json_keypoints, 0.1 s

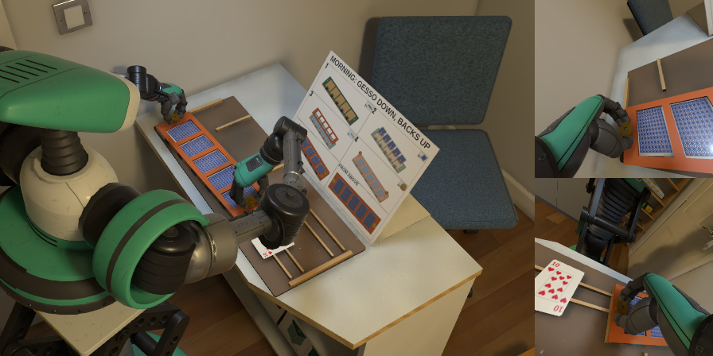R 457 -23 824, -1 -1 -100, -87 50 0, 20, tips 15 29 125, 23 63 126, 6 64 125, -10 43 56, -22 42 51. L 540 345 824, 0 -1 -100, -98 -17 1, 21, tips 14 -29 124, 24 -65 125, 6 -65 125, -10 -41 59, -21 -40 54. Base. Camera -326 -750 2099, 51 44 -74, 66 -75 1
{"right": {"points": [457.4, -22.1, 943.7, 474.0, -33.4, 823.7, 439.2, -13.4, 823.7], "thumb": [14.7, 28.8, 124.6], "index": [23.0, 63.5, 125.7], "middle": [6.2, 64.2, 125.3], "ring": [-9.9, 43.4, 55.9], "little": [-22.0, 41.7, 50.6]}, "left": {"points": [540.8, 347.1, 944.2, 520.3, 341.8, 824.3, 560.7, 349.0, 824.1], "thumb": [13.7, -29.1, 123.8], "index": [23.7, -65.1, 125.4], "middle": [6.4, -65.1, 125.2], "ring": [-9.8, -40.6, 59.1], "little": [-21.2, -39.8, 53.7]}, "base": [0.0, 0.0, 0.000]}

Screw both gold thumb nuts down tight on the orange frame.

{"right": {"points": [457.9, -23.0, 943.1, 467.8, -30.5, 823.1, 446.3, -18.1, 823.1], "thumb": [17.3, 40.8, 121.5], "index": [21.6, 55.4, 123.4], "middle": [6.2, 57.3, 122.7], "ring": [-10.0, 43.6, 55.9], "little": [-21.7, 41.7, 50.5]}, "left": {"points": [541.6, 344.5, 944.8, 530.8, 335.4, 824.9, 551.7, 351.5, 824.7], "thumb": [16.7, -39.7, 121.0], "index": [22.9, -59.4, 124.4], "middle": [6.3, -59.2, 123.3], "ring": [-9.9, -41.5, 57.6], "little": [-21.2, -40.8, 51.7]}}
